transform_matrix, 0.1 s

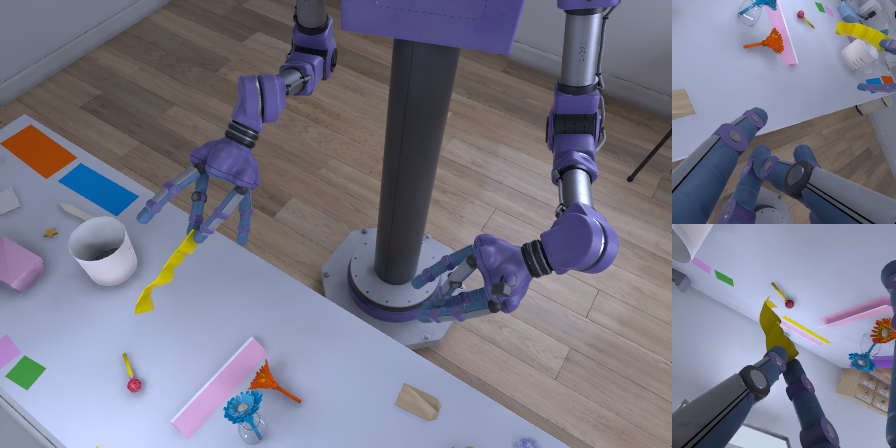R 546 -331 944, 74 -26 -62, 46 87 19, 0, tips 0 -8 183, 121 0 175, 0 10 183, -121 0 175. L 559 109 914, 26 -81 -53, 17 -50 85, 0, tips 0 -27 161, 32 -5 190, -1 -36 190, -32 -3 190. Camera 1083 86 1770, -59 -16 -79, -26 97 -1
right matrix: -0.485 0.462 0.743 0.546 0.430 0.865 -0.257 -0.331 -0.762 0.194 -0.618 0.944; gripper: 0.000; thumb: 0.000 -0.008 0.183; index: 0.121 0.000 0.175; middle: 0.000 0.010 0.183; ring: -0.121 0.000 0.175
left matrix: 0.951 0.166 0.259 0.559 0.308 -0.505 -0.807 0.109 -0.003 0.847 -0.531 0.914; gripper: 0.000; thumb: 0.000 -0.027 0.161; index: 0.032 -0.005 0.190; middle: -0.001 -0.036 0.190; ring: -0.032 -0.003 0.190

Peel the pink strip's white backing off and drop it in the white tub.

right matrix: -0.248 0.627 0.738 0.560 0.747 0.610 -0.267 -0.330 -0.617 0.485 -0.620 0.947; thumb: 0.000 0.005 0.177; index: 0.121 0.000 0.174; middle: 0.000 -0.005 0.176; ring: -0.121 0.000 0.174
left matrix: 0.951 0.166 0.259 0.559 0.308 -0.504 -0.807 0.109 -0.004 0.848 -0.531 0.914; thumb: 0.000 -0.029 0.159; index: 0.033 -0.006 0.190; middle: -0.001 -0.034 0.190; ring: -0.033 -0.004 0.190
